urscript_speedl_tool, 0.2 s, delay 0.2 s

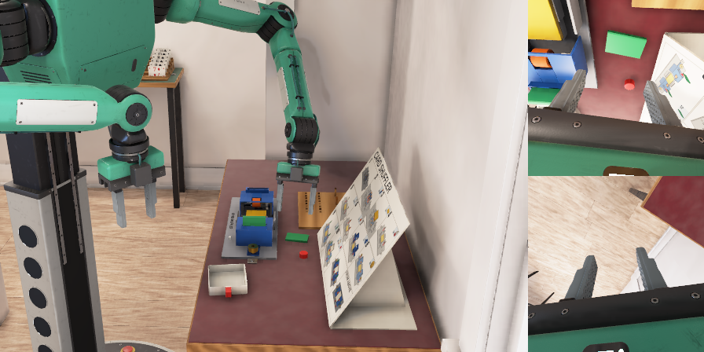R -235 571 1093, 1 100 0, 79 -1 62, 50. L 87 809 1592, -8 94 -32, 98 2 -19, 74. Base. Camera 902, 0 41 91, 100 0 0

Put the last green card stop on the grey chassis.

speedl(in_tool([0.000, 0.000, 0.000, 0.00, 0.00, 0.00]), a=5) # right
rq_move(140) # right
speedl(in_tool([0.022, 0.003, 0.039, -0.01, -0.04, 0.02]), a=5) # left
rq_move(84) # left
set_base([0.000, 0.000, 0.00])
